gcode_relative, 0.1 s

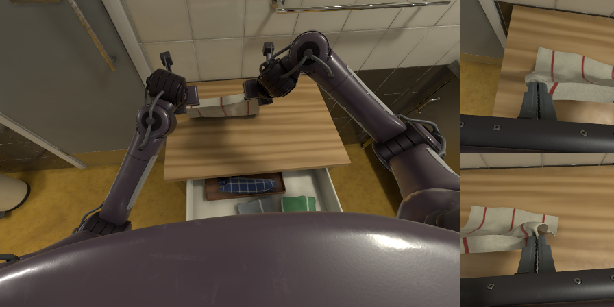R 578 -141 324, 59 6 -80, 8 -100 -1, 2. L 572 95 319, 58 2 -82, 3 -100 0, 2. Base. Camera 121 -8 785, 47 -5 -88, -11 -99 0

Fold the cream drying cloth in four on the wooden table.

T1 G91 G1 X-7.1 Y1.1 Z12.0 A0.0 B-0.9 C0.1 S3.8
T2 G91 G1 X-5.0 Y1.1 Z11.9 A0.1 B-1.0 C-0.5 S2.9
